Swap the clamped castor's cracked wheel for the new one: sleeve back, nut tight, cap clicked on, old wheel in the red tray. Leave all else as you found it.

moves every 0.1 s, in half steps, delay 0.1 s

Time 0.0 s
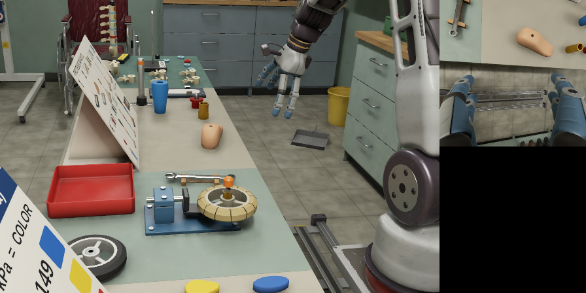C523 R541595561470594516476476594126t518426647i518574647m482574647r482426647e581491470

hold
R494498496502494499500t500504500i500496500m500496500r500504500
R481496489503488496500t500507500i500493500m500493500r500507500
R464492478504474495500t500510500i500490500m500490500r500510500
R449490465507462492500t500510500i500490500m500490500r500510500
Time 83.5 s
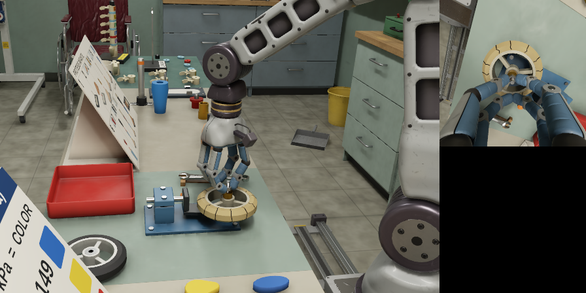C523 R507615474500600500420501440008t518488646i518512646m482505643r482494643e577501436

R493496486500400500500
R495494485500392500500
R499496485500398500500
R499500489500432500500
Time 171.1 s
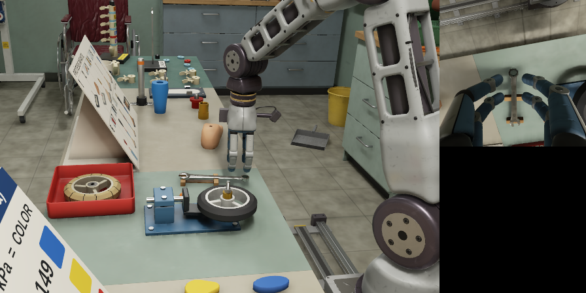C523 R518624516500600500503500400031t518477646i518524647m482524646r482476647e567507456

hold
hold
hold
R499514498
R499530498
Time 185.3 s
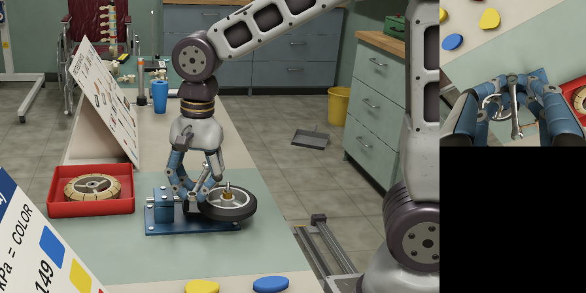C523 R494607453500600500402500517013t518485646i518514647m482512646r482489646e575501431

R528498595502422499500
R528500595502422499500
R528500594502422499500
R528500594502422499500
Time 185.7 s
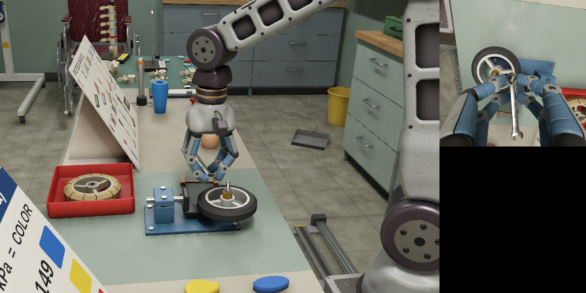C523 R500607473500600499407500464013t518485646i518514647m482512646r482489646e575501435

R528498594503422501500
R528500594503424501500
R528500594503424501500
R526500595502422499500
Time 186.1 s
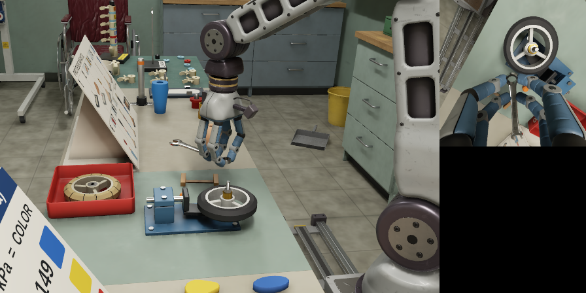C523 R506607492500600500438500422013t518485646i518514647m482512646r482489646e574502440

R528500594502422499500
R526504590502426499500
R523522576500438500500
R517544556500454500500
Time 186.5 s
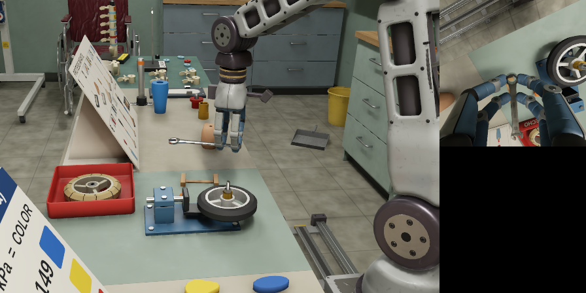C523 R511608510500600500486500401013t518485646i518514647m482512646r482489646e571504448

R508566529502474499500
R503572510503490501500
R500568500
R500554500t500513495i499481492m499482492r499520491
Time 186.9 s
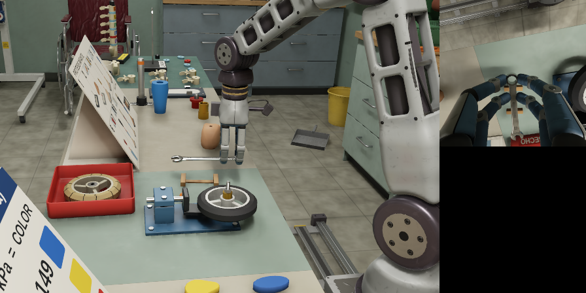C523 R513621516500600500502500400013t518485646i518514647m482512646r482489646e566507456

R500532500
hold
hold
hold
R500510500
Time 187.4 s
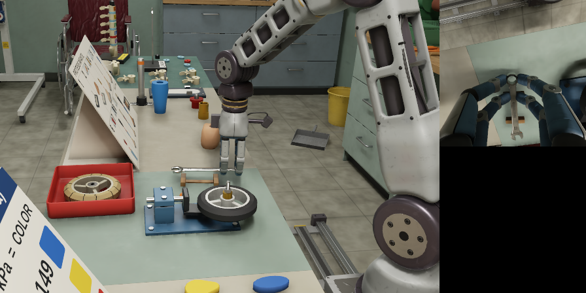C523 R513626516500600500502500400013t518484646i518514647m482512646r482489647e564508458

R500522500
R500524500
R500516500
R500514500
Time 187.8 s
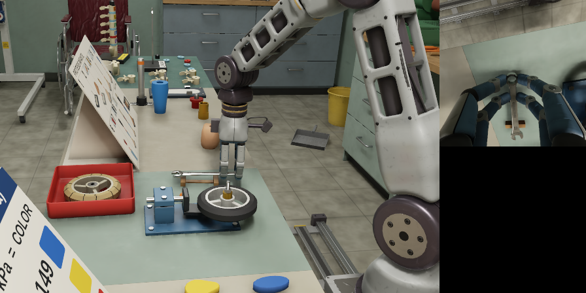C523 R513629516500600500502500400013t518485646i518514647m482512646r482489647e562509460

R500514500
hold
R500504500t500510496i499485494m499487494r499516493
Rt500503499i500495498m500495498r500505498
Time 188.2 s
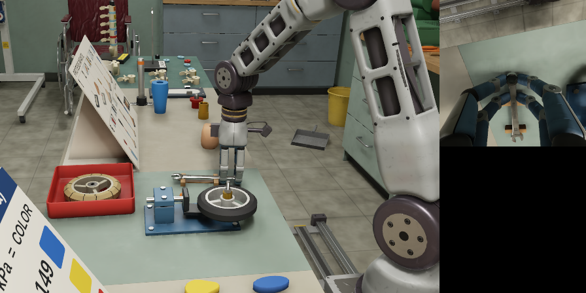C523 R513632516500600500502500400013t518484646i518514647m482512646r482489646e561510461

Rt500499500i500501500m500501500r500499500
hold
Rt500499500r500499500
Rt500499500i500500499m500501500
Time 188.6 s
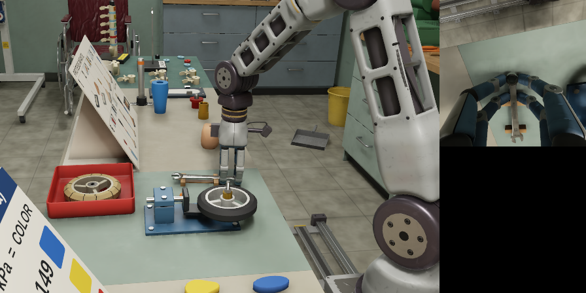C523 R513632516500600500502500400017t518483646i518516647m482514647r482487647e561510461

Rt500497500i500503500m500503500r500497500
Rt500493500i500508500m500509500r500491500
Ri500508500r500490500
Rt500496500i500505500m500506500
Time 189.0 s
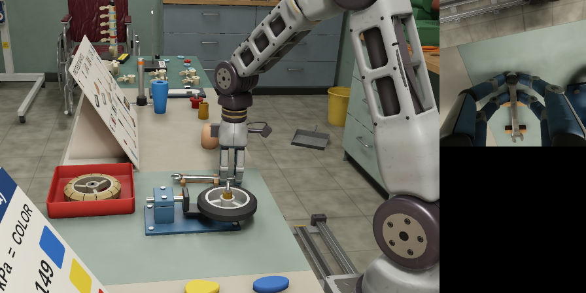C523 R513632516500600500502500400023t518479646i518518647m482517647r482484647e561510461

Rt500500501
Rt500501500r500499500
hold
hold
R500474500
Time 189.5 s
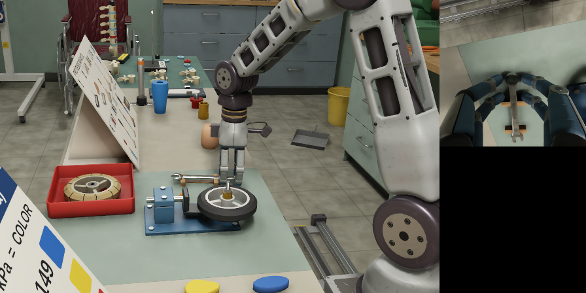C523 R513632516500600500502500400030t518477647i518523647m482523647r482477647e561510461

R499448498
R493428495501504502500
R486426489502508504500t500498500i500502500m500502500r500498500
R469430475505518509500
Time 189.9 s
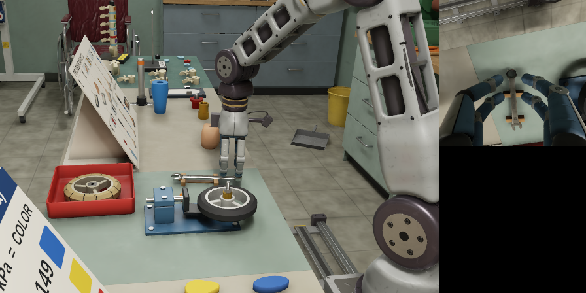C523 R512624515500600500501500400030t518477646i518523647m482523647r482477647e565508457

R450442463507528514500
R428464447509540522500
R415482435509548527500
R411496431506550530500
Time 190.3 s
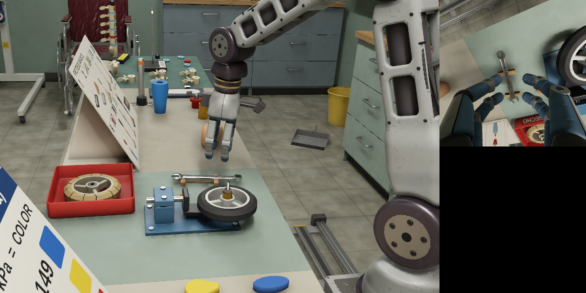C523 R503612509491599506482505402034t518475647i518525647m482525647r482475647e569504448

R416504437504546529500
R438522453503536523500
R460538469502524517500
R478550484500512509500
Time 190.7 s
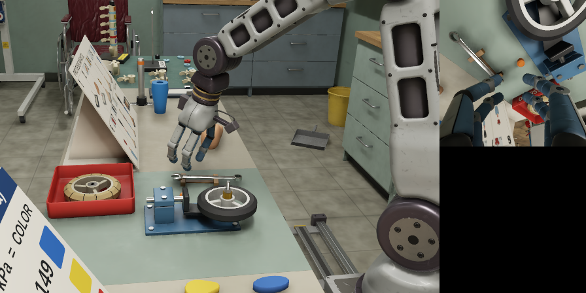C523 R486613496476596516452502412034t518475647i518525647m482525647r482475647e569503442

R493548495
R498530501
hold
hold
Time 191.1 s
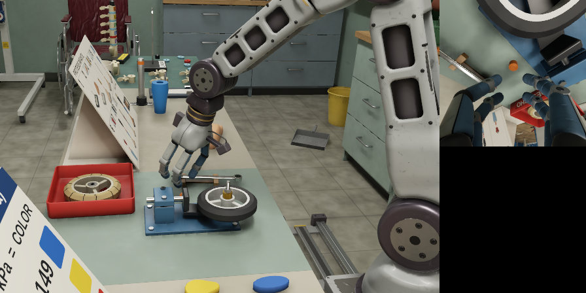C523 R483621495473595517447500415034t518475647i518525647m482525647r482475647e564505444

R502500499
hold
R499510498
R496526500
R493538499
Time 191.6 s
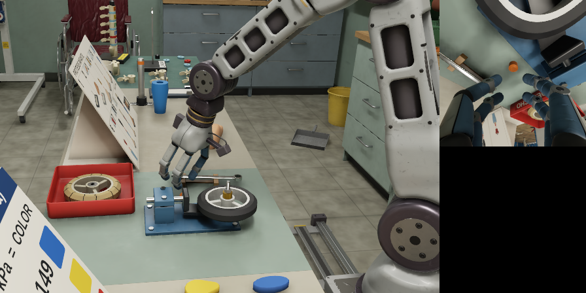C523 R483623494473595517447500415034t518475647i518525647m482525647r482475647e564505444

R496534500
R497528499t500503500i500496500m500496500r500504500
R500526500t500505500i500495500m500495500r500506500
R500522500i500495500m500495500
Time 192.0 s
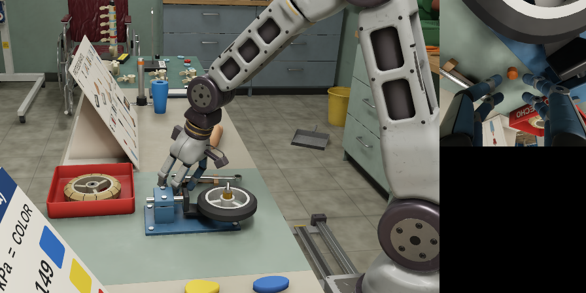C523 R483629494473595517447500415031t518476646i518523647m482523647r482476647e560507447

Rt500505500i500495500m500495500r500506500
Rt500505500i500495500m500495500r500506500
Rt500505500i500495500m500495500r500506500
Rt500505500i500495500m500495500r500506500
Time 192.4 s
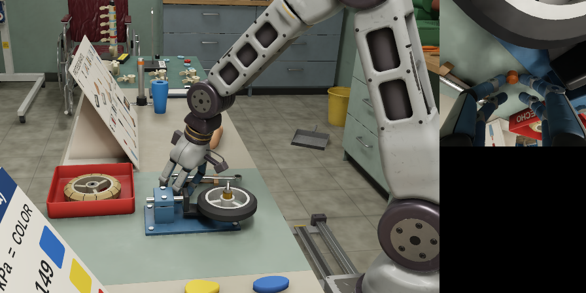C523 R483631494473595517447500415019t518482647i518517647m482517647r482483647e558507448

Rt501500500i500499500m500495500r500506500
Rt500499500m500495500r500506500
Rm500495500r500506499
Rm500495500r500506500
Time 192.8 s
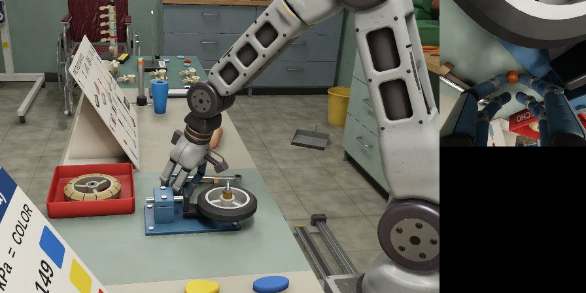C523 R483631494473595517447500415018t519482647i518517647m482512647r482490647e558507448

Rm500495500r500505500
Rm500495500
Rt500506498i500491497m500493497r500507496
Rt500515494i500479491m500482490r500518489
R500498500t500522490i500469484m500472482r500528481
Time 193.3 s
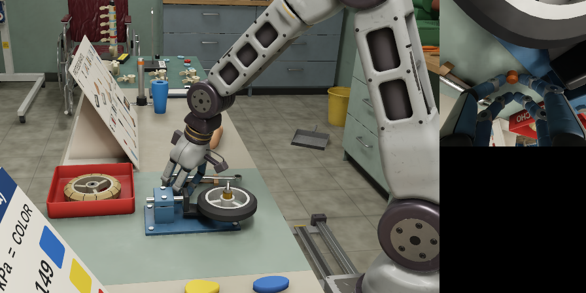C523 R483631494473595517447500415017t518483647i518516647m482507647r482494647e558507448

R500488500t500523489i500469483m500471481r500529481
R500472500i500469483m500471481r500529481
R500450500
R500428500
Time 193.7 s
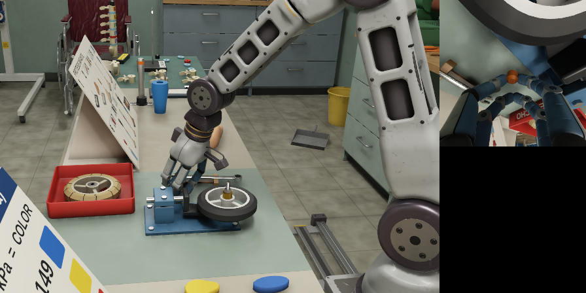C523 R483629494473595517447500415013t518485646i518514646m482506646r482496645e560507447

R501410497
R506404495
R523412479500498500500
R544428459500496500500
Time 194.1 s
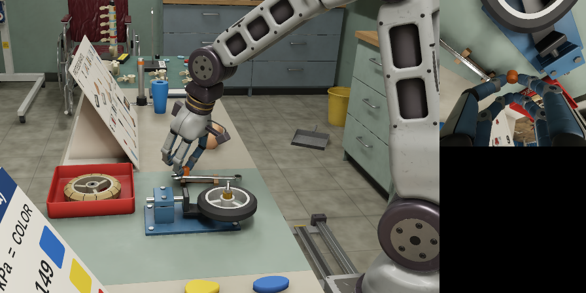C523 R483612494473595517447500415013t518485646i518514646m482506646r482496645e569503441

R565456438500494500500
R577482427500494500500
R580498428500494500500
R574502433499494498500
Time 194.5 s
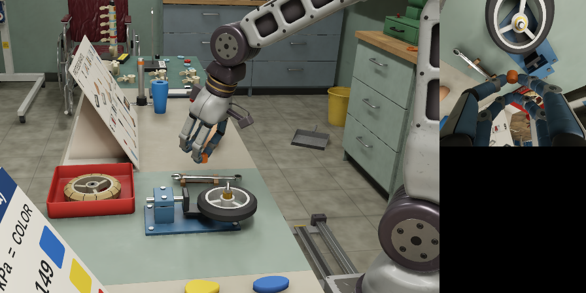C523 R495602483472594517450501413013t518485646i518514646m482506646r482496645e585500431

R552510453
R530518471497498499500
R512516487
R504506495500498500500
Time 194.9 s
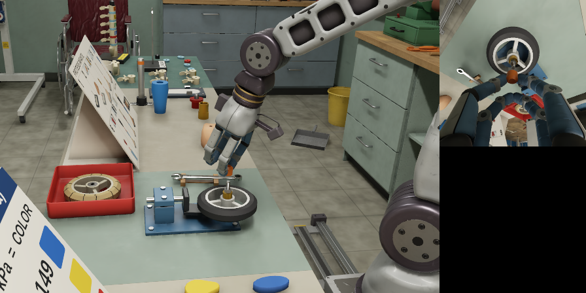C523 R506604473472595516453500412013t518485646i518514646m482506646r482496645e597500424

hold
R500500500500500500500
hold
R498504501
R496514502
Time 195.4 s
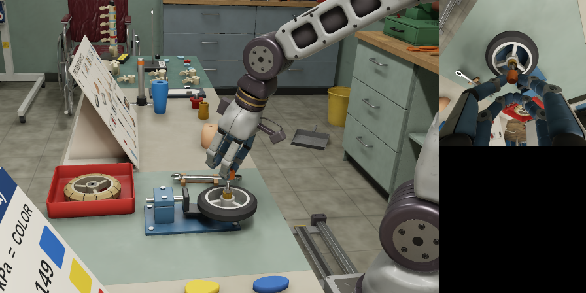C523 R507605472471595515453500412013t518485646i518514646m482506646r482496645e598500424

R496520502
R498518501
R498512501
hold
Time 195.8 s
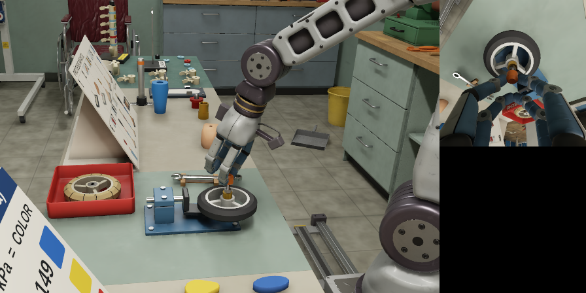C523 R506608472471595515453500412013t518485646i518514646m482506646r482496645e596500425

hold
hold
Rt500511495i500483493m500485492r500516492
Rt500501500i500499500m500499500r500501500
Rt500499500i500501500m500501500r500499500
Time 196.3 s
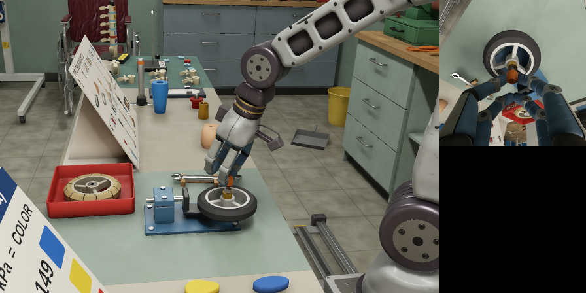C523 R506609472471595515453500412014t518484646i518514646m482506646r482496646e595500426

hold
Rt500499499i500500499m500500499r500500499
Ri500500499m500500499r500500499
Rt500495500i500504500m500504500r500496500
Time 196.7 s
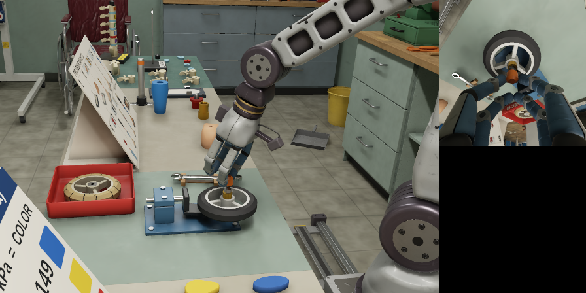C523 R506609472471595515453500412018t518482646i518517646m482508646r482494646e595500426

Rt500493500i500506500m500509500r500490500
Rt500495501m500511501r500487501
Rt500499500i500501500
R500494500t500502500
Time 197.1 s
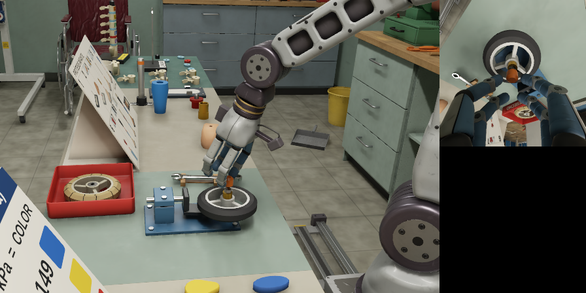C523 R506609472471595515453500412029t518476647i518522646m482517646r482484646e595500426

R500482500t500503500
R502474499t500503500i500498500m500496500r500504500
R504476498t500504500i500496500m500495500r500505500
R504484498t500505500i500496500m500495500r500505500
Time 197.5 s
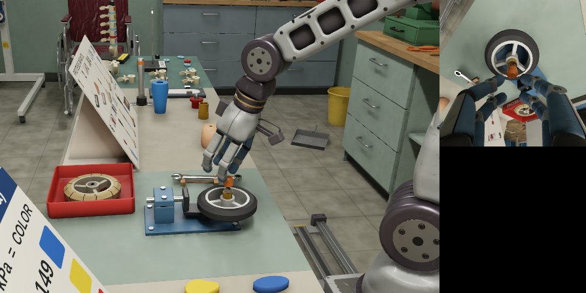C523 R506606472471595515453500412025t518479646i518520646m482519647r482481647e597500425

Ri500496500m500495500r500505500
Rt500504500i500495500m500495500r500505500
Rt500505500m500495500r500505500
Ri500495500m500495500r500505500
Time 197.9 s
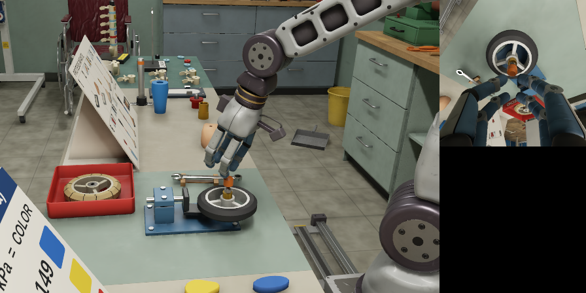C523 R506604472471595515453500412014t518485646i518515646m482512647r482488647e598500424

Rt500505500i500495500m500495500r500505500
Rt500505500i500495500m500495500r500505500
Ri500495500m500495500r500505500
Rt500505500i500495500
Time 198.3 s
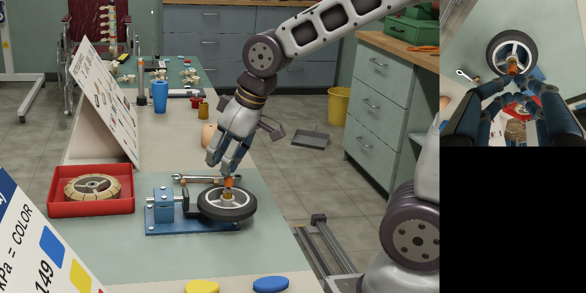C523 R506604472471595515453500412002t518491646i518509647m482507647r482493647e598500424

Rt500504500i500495500
Rt500505498i500492497m500489495r500511495
Rt500513493i500481489m500478488r500522488
Rt500508497i500489495m500487494r500513494
Rt500503499i500496498m500494497r500506497
R500504500t500502499
R500508500r500506497
R500512500m500494497r500506497
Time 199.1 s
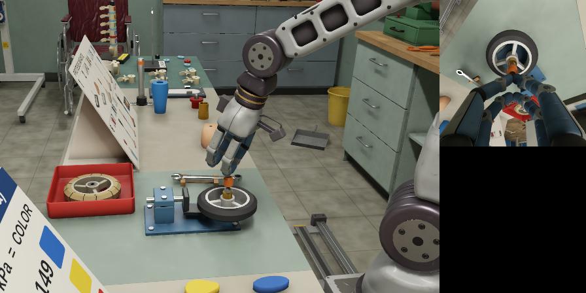C523 R506604472471595515453500412000t518494647i518507647m482506647r482494647e598500424

R500512500i500496498
R502514499
R503518501t500505497i500493497m500489495r500511495
R501520502
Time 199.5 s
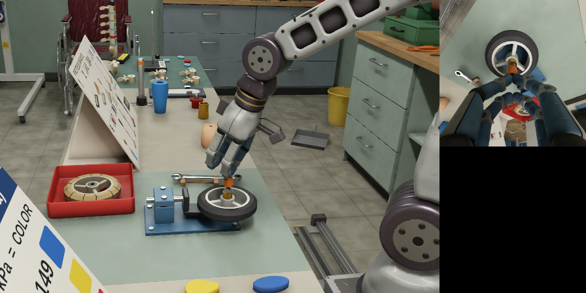C523 R506605472471595515453500412000t518494646i518506645m482506647r482494647e597500424

R501522502t500506498i500492498
R502526499
R502530499
R502532499i500491498m500488496r500512496
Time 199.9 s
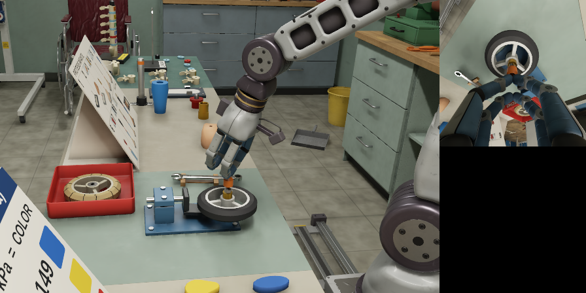C523 R506605472471595515453500412000t518494646i518507645m482506647r482494647e597500425

hold
hold
hold
R502520499
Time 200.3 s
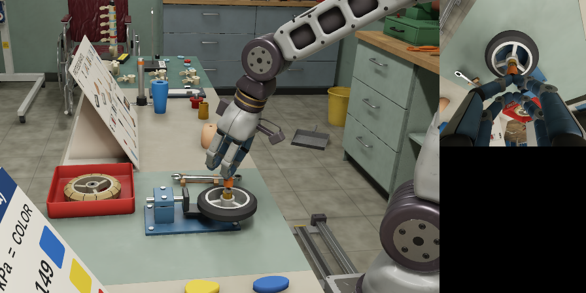C523 R506605472472595515453500412000t518494646i518507645m482506648r482494648e597500425

R502508499
R502498499
R503488501
R503488501i500491497m500489494r500511494
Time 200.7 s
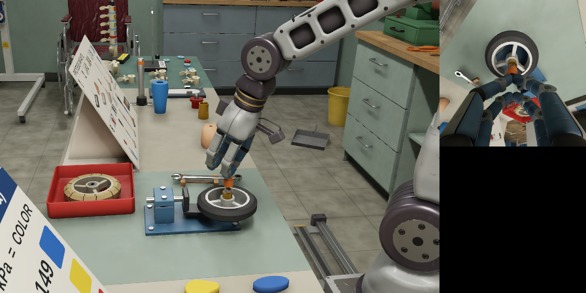C523 R506605472472595515453500412000t518494646i518506646m482506648r482494648e597500425

Rt500507497i500490496m500488494r500512494
Rt500508496i500489495m500486493r500514493
Rt500509496i500487494m500485492r500515492
Rt500510496i500486494m500484492r500516492
R500490500t500506497i500490495m500488494r500512494
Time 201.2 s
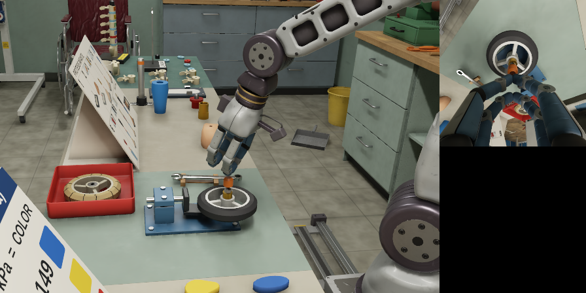C523 R507604472472595515453500412000t518494646i518506646m482505647r482494647e598500424

R498470501t500491500i500507500m500506499r500494499
R498454501t500473501i500526501m500527500r500474500
R496446502499500498500t500468500i500533501m500533500r500467500
R495440503497500495500t500476500
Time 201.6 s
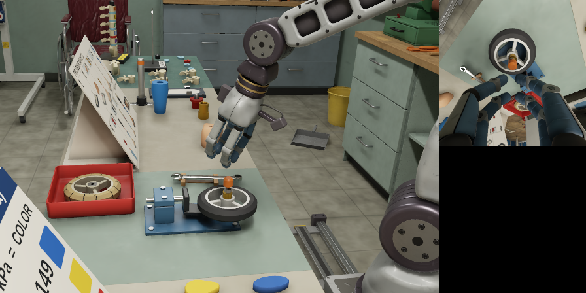C523 R506597472472595515453500412024t518478647i518518647m482518647r482482647e600501423

R491436505496500493500r500485499
R489434505496500493500m500505499r500495499
R488434504496500493500t500500499i500501500
R490436503496498493500t500501500
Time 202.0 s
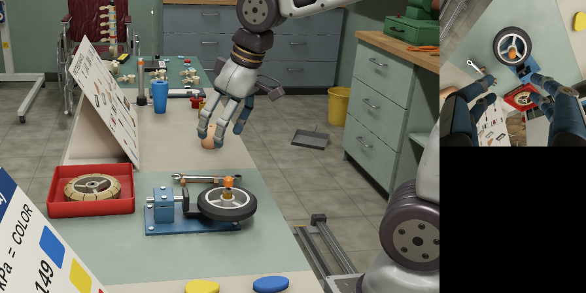C523 R505584473476596513453500412061t518461647i518538647m482538647r482462647e601501423

R491442505496498493500
R494458505
R496480502
hold
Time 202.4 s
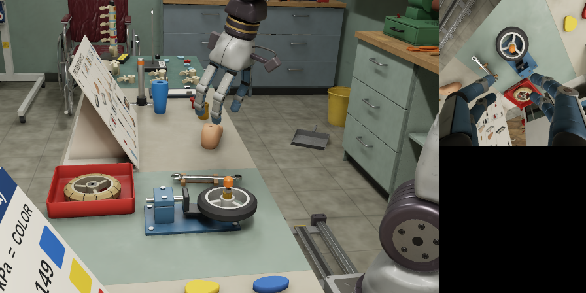C523 R503574474479597511454500411060t518462647i518538647m482538646r482462647e599500424

R500500500
hold
hold
hold
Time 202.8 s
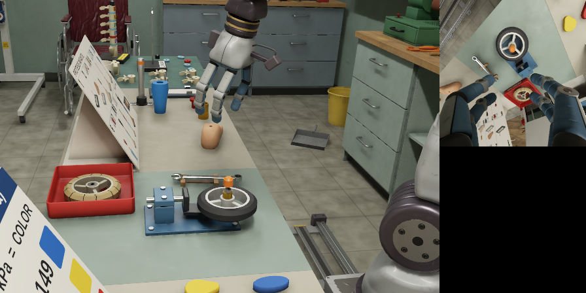C523 R503574474479597511454500411060t518462647i518538647m482538646r482462647e599500424

hold
hold
hold
hold
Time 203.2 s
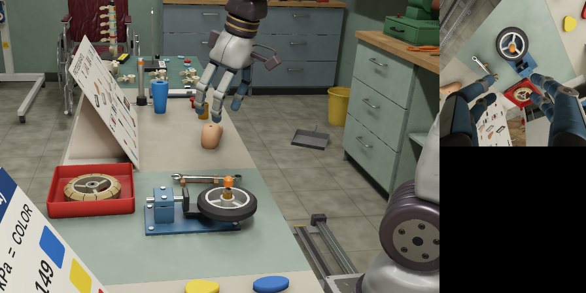C523 R503574474479597511454500411060t518462647i518538647m482538646r482462647e599500424

done
